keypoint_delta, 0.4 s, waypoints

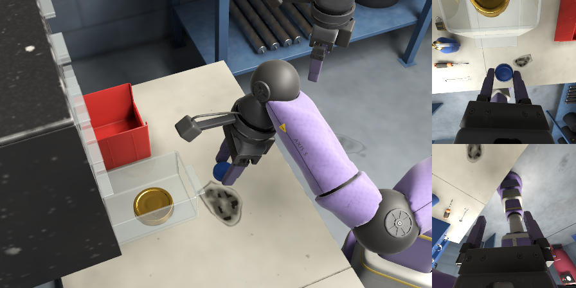R 186 574 633, 0 100 0, 38 0 92, 68. L 18 601 421, -33 94 -7, -21 0 98, 33. Camera 958, 0 79 61, 100 0 0

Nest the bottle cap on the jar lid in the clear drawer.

R500500500501500500501500500 L462432477496500484506500497
